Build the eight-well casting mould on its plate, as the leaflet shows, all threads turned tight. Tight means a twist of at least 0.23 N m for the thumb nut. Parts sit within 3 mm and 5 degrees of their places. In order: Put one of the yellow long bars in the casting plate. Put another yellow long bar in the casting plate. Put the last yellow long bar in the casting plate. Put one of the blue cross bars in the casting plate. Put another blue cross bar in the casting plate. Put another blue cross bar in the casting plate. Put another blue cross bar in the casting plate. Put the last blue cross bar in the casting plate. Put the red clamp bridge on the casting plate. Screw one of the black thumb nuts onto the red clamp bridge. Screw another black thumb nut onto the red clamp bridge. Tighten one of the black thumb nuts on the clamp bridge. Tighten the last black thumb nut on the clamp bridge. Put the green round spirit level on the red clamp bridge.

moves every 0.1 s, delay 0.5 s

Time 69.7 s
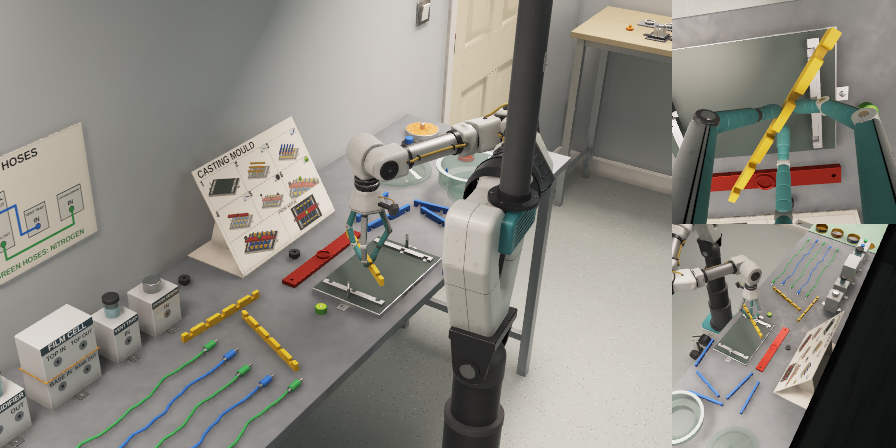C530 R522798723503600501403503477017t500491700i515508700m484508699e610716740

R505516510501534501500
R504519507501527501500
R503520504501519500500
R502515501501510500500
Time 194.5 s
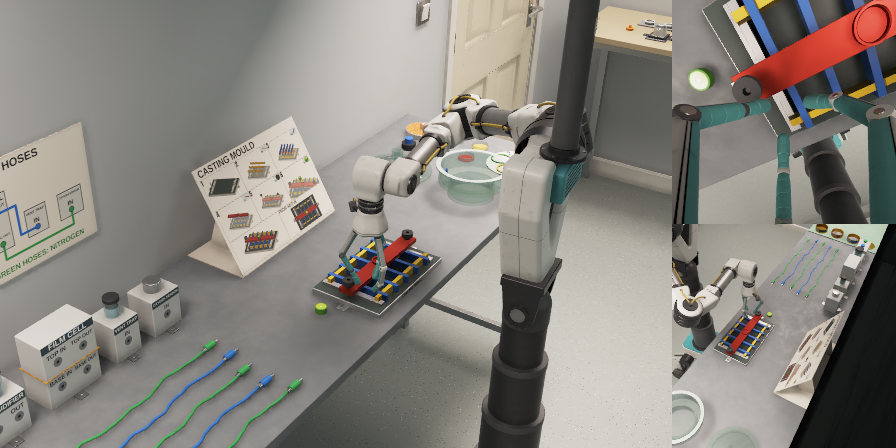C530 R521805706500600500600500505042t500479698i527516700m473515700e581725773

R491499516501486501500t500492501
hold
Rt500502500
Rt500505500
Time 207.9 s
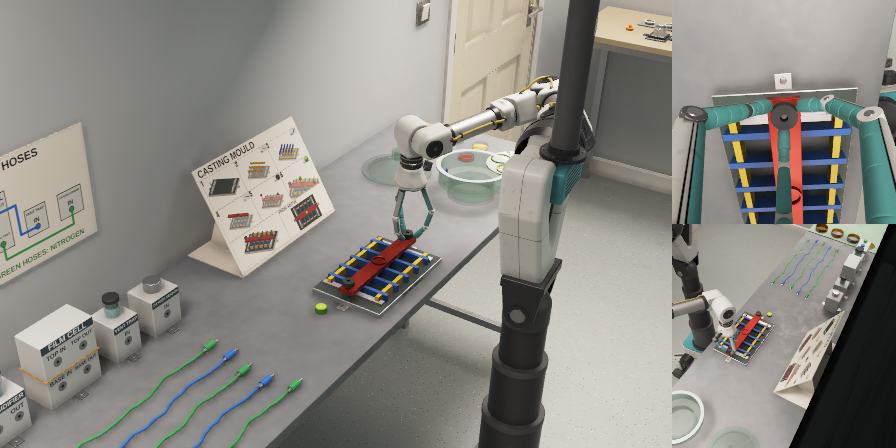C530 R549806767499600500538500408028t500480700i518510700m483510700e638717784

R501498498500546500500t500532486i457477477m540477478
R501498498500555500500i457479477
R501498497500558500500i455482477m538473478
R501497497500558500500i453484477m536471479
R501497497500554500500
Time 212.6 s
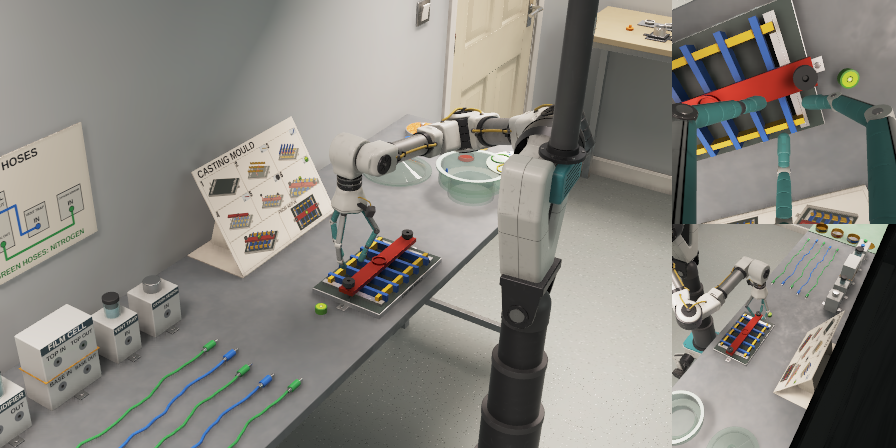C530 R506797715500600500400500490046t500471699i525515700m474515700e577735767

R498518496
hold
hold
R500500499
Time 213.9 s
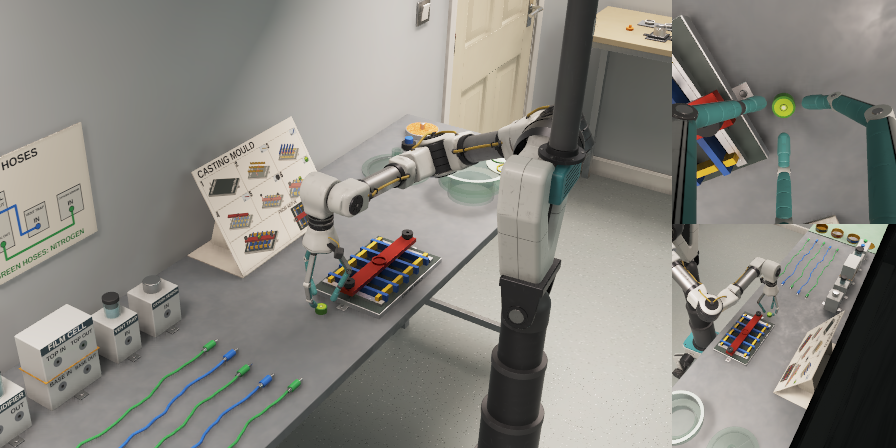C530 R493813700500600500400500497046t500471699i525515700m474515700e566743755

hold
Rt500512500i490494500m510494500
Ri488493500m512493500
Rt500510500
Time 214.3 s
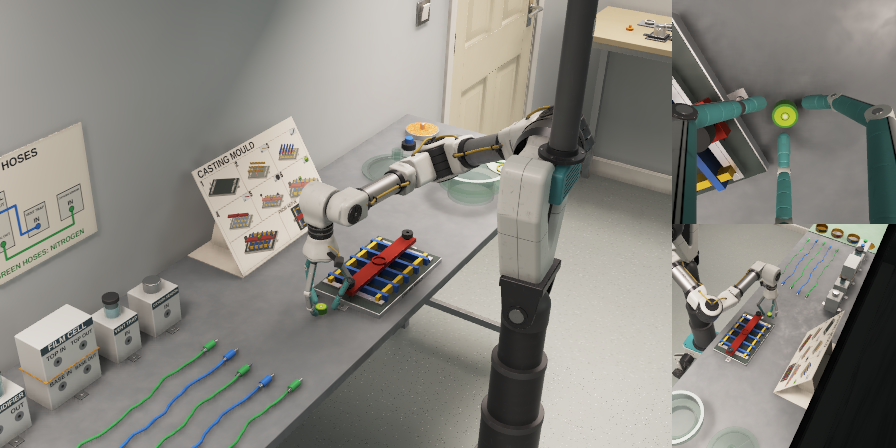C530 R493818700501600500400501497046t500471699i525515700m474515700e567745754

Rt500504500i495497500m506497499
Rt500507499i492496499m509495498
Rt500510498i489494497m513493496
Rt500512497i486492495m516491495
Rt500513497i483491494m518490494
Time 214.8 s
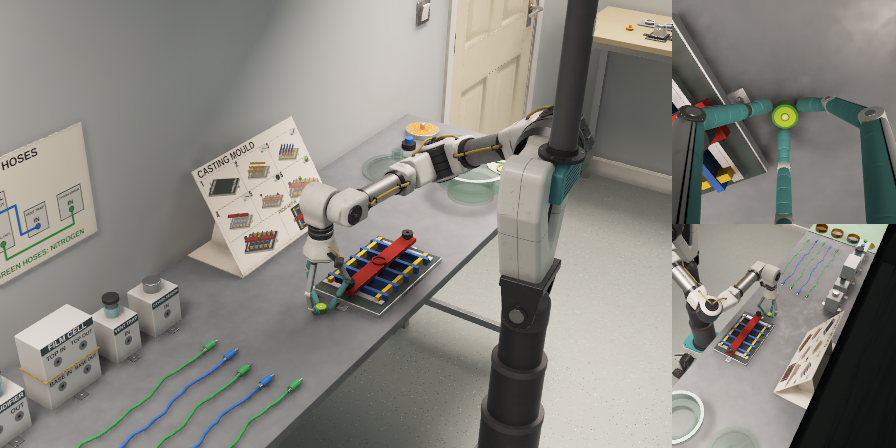C530 R493818700501600500400501497027t500481700i517510700m482510700e567745754

Rt500514496i481489493m519489493
Rt500515495
hold
hold
hold
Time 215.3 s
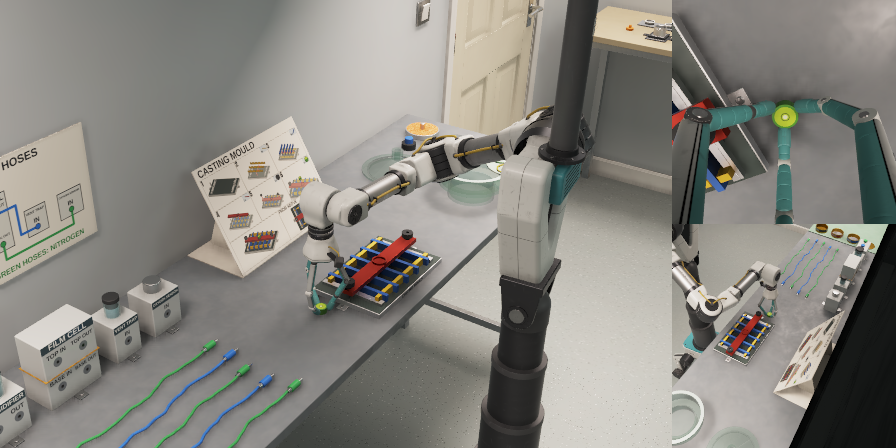C530 R493818700501600500400501497024t500483700i516510701m484510701e567745754

R500500498
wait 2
R500490499
R501478500
R504462503e500482512
R510452509
R520450518
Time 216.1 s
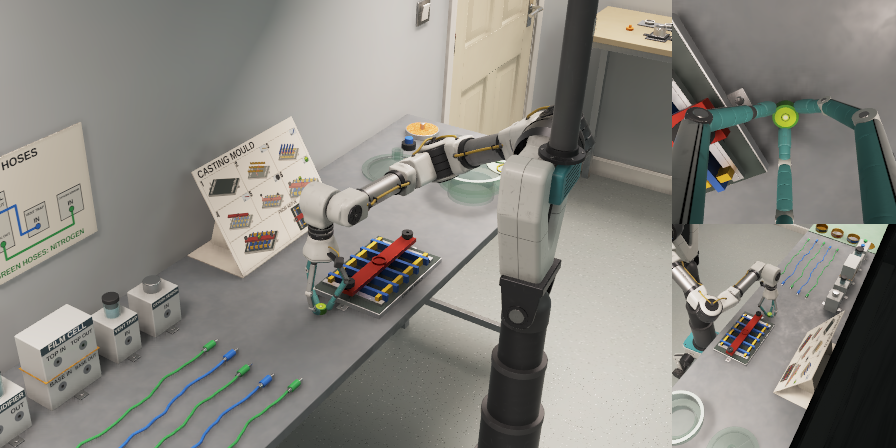C530 R493818700501600500400501497024t500484700i516510701m484510701e567745754

R529455527
R537467536
R543478541
R545488543
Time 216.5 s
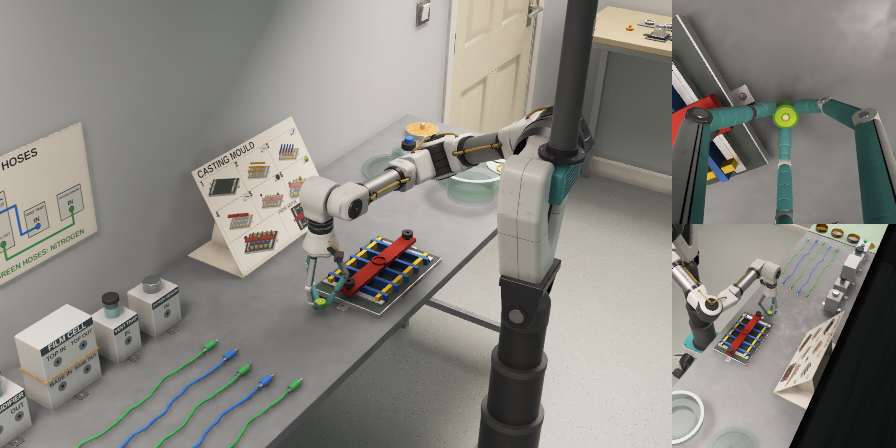C530 R494811700500600500400500497024t500484700i517510701m484511701e567741757

R546495544
R546500545
R546503544
R542508540500499500500e559487521
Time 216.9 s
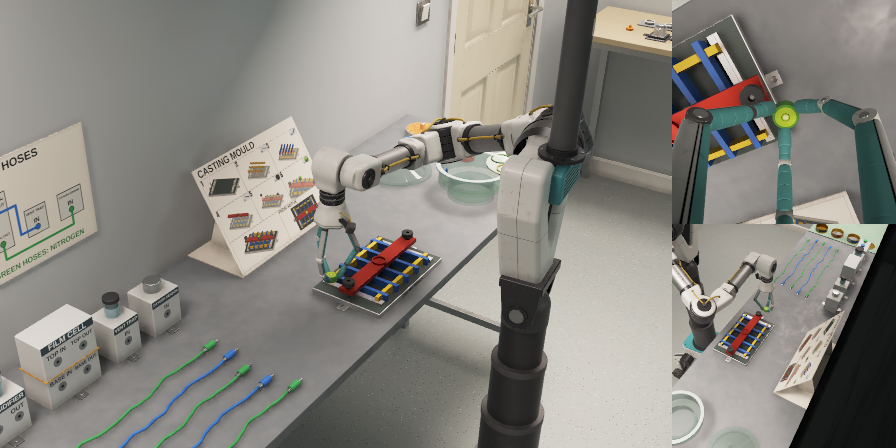C530 R503797710500600500400500497024t500484700i517510701m484511701e577735767

R537512534
R525516523
R515517513
R506513505
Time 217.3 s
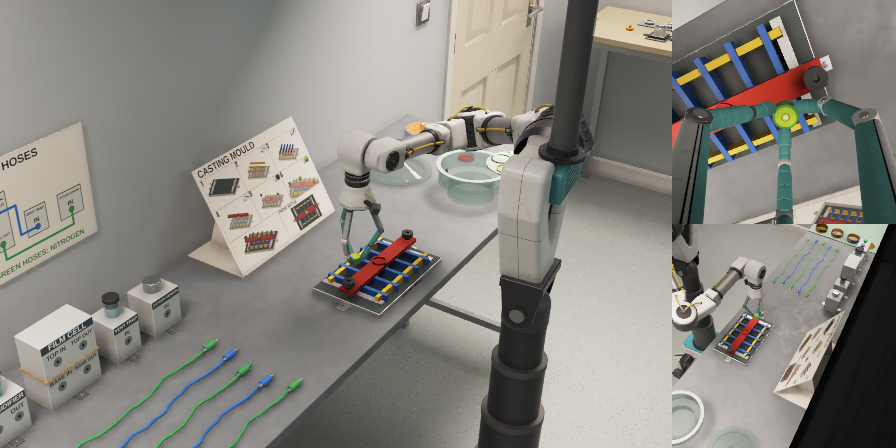C530 R518795725500600500400500497024t500484700i517510701m484511701e596733777

hold
hold
hold
hold
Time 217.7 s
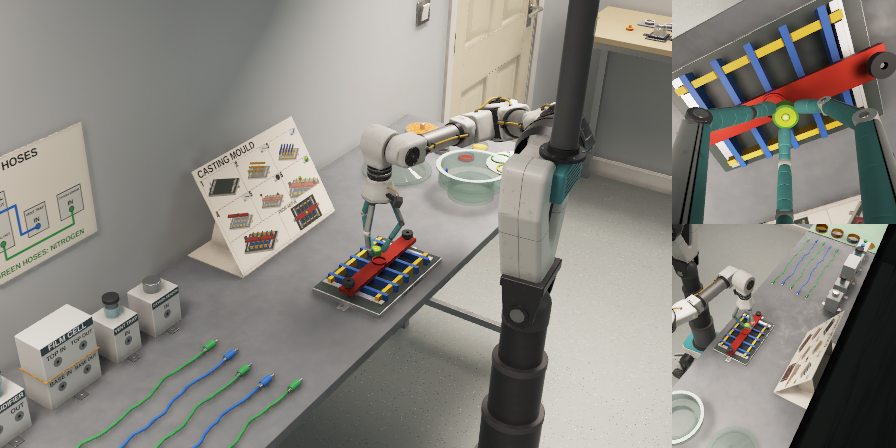C530 R529800737500600500400500496024t500484700i517510701m484511701e610730781

R501501499
R501503499
R501506499
R500506498
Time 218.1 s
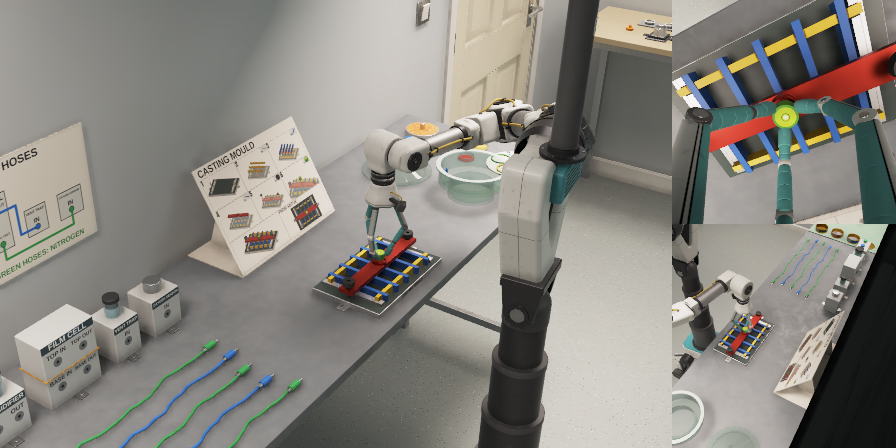C530 R530802738500600500400500496024t500484700i517510701m484511701e610731781

R500506498
R500505498
hold
hold
Rt500501499i496497498m504496498
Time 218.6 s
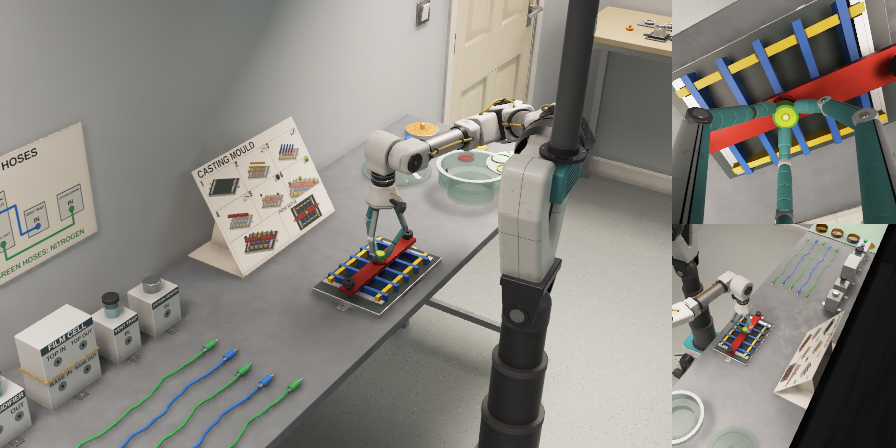C530 R530804738500600500400500496024t500484700i517510701m484511701e611732781

Rt500502499i493496497m506494498
Rt500504498i490494495m509492496
Rt500507498i486493495m512490496
Rt500504499i493497498m506496498
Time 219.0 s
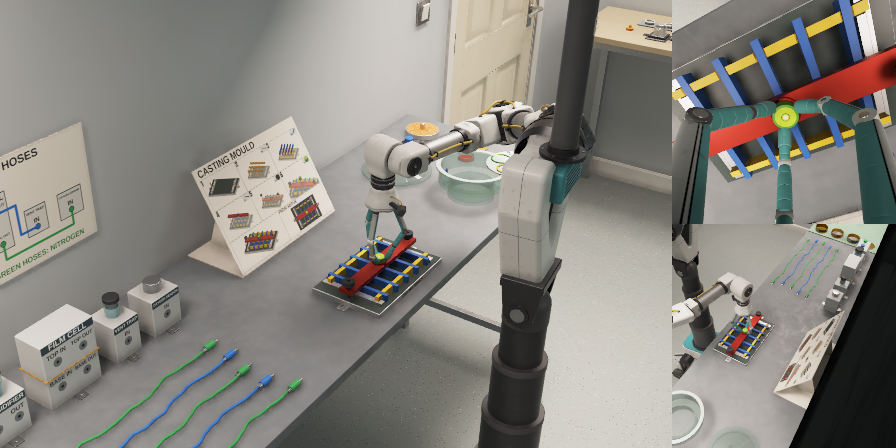C530 R530805738500600500400500496024t500484700i517510701m484510701e611732780

Rt500501500i501501501m500501500
Rt500499500i502501501
Rt500498500i502501500m499502500
Rt500498500i502501500m498502500
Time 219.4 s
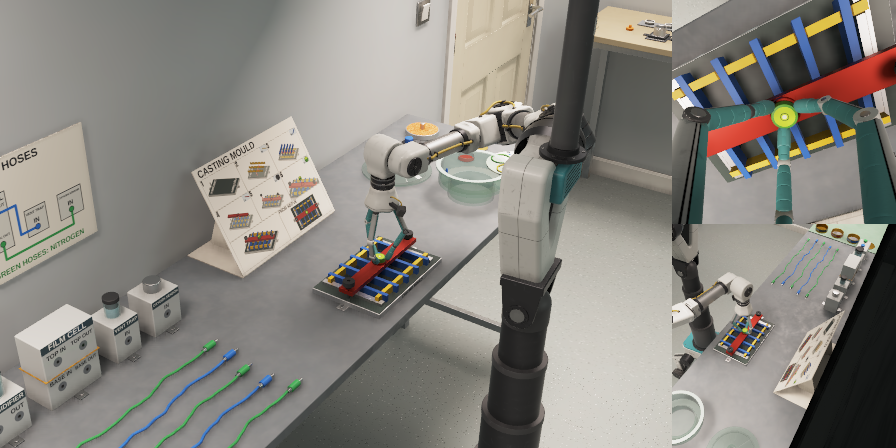C530 R530806738500600500400500496025t500481700i516509700m483509700e611732780

Rt500497500i503501500m497502500
Rt500493500i506504500m494504500
Rt500488500i509506500m490505500
Rt500489499i508505499m491505499
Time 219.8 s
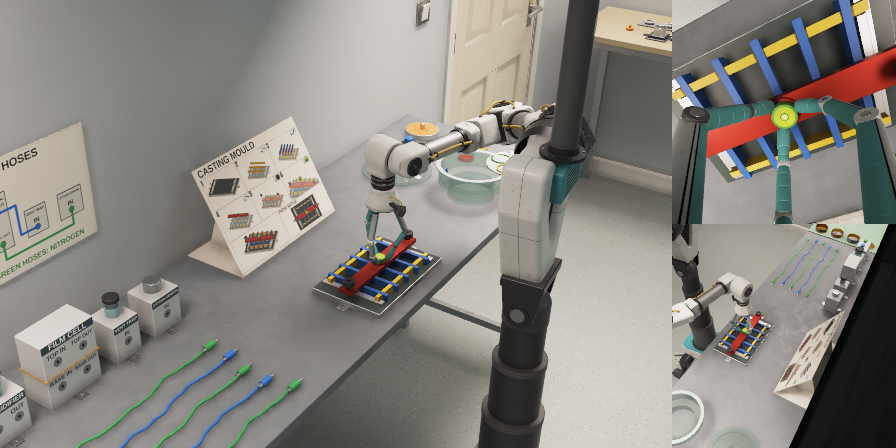C530 R530806738500600500400500496028t500480700i518510701m482510700e611732780

Ri505503499
Rt500498500m499501500
hold
hold
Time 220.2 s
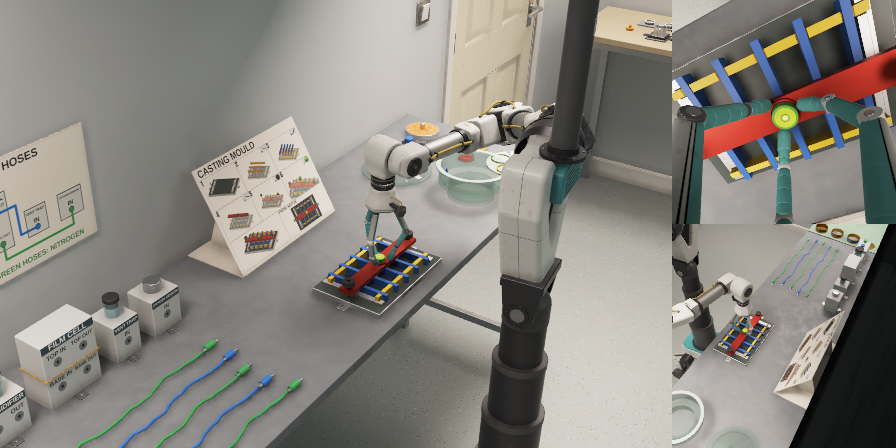C530 R530806738500600500400500496040t500474700i523513700m477514700e611732780

R500498499
R501493499
R501485499
R502473497
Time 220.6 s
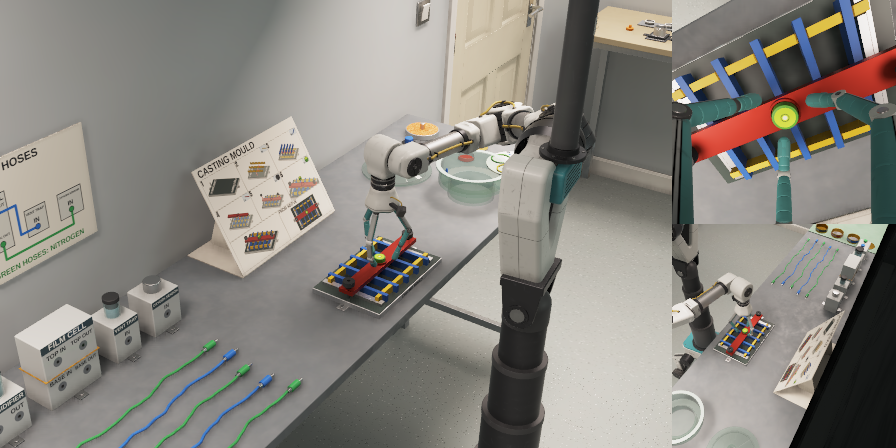C530 R530806738500600500400500496056t500465700i530517700m470517700e611732780

R504462496
R507455494
R511453491
R512457490
R512466490
R509477493
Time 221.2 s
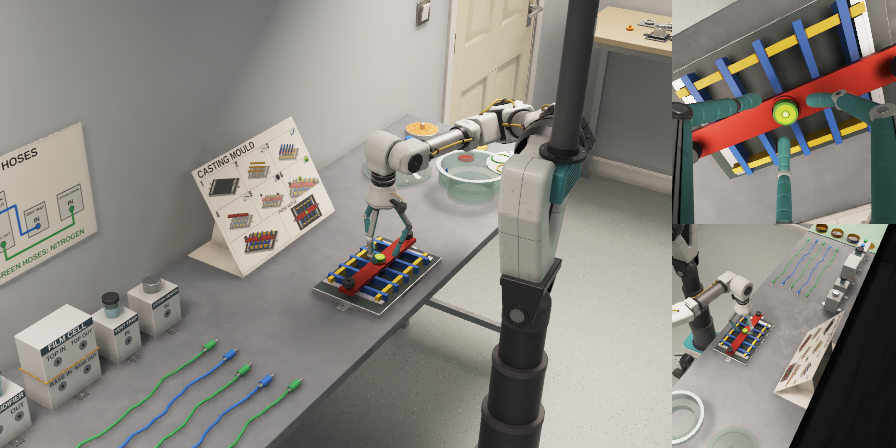C530 R530801738500600500400500496056t500465700i530517700m470517700e611730781

hold
hold
R501498498
hold
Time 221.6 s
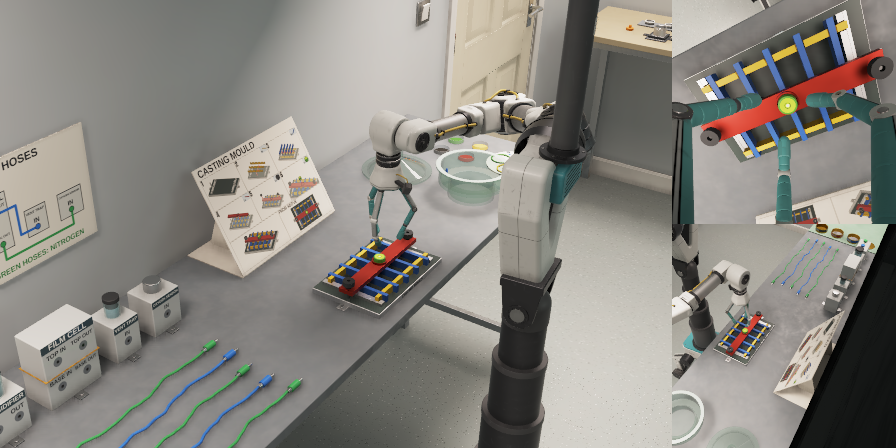C530 R533786735499600500400499496056t500465700i530517700m470517700e611724783

hold
hold
hold
hold
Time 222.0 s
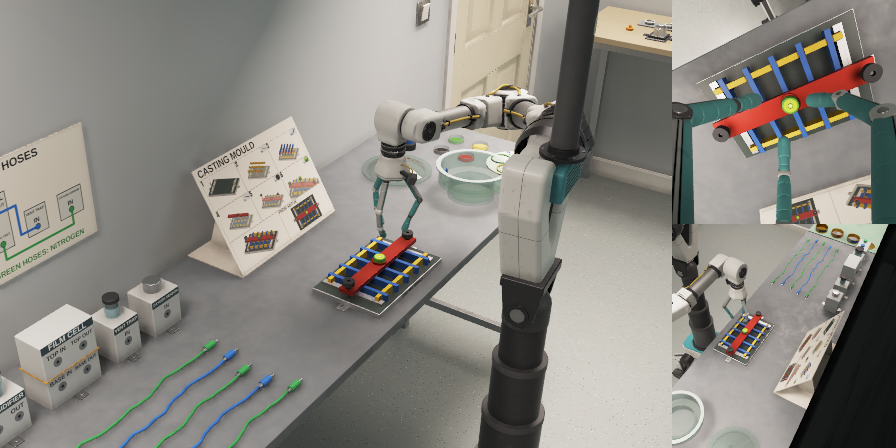C530 R535782734500600500400500496056t500465700i530517700m470517700e611723783

hold
hold
hold
hold
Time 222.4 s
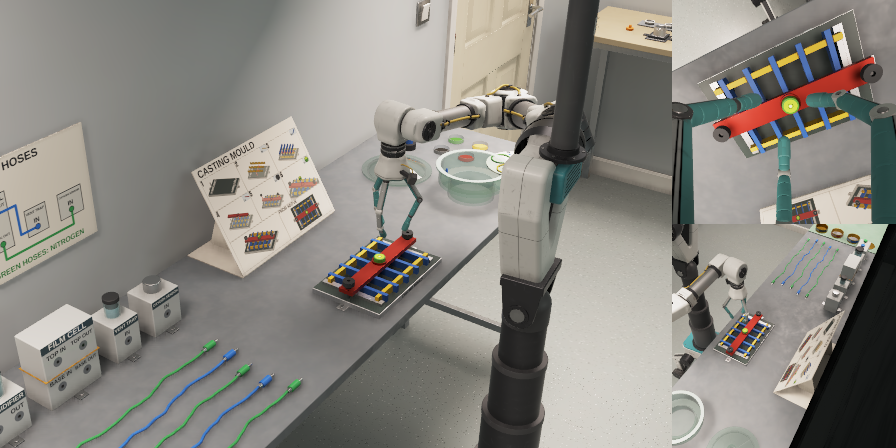C530 R535782734500600500400500496056t500465700i530517700m470517700e611723783

hold
hold
hold
hold
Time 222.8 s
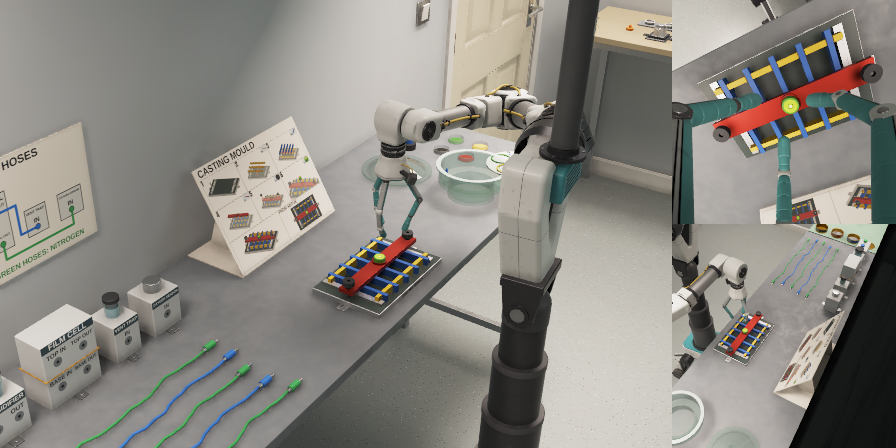C530 R535782734500600500400500496056t500465700i530517700m470517700e611723783

done
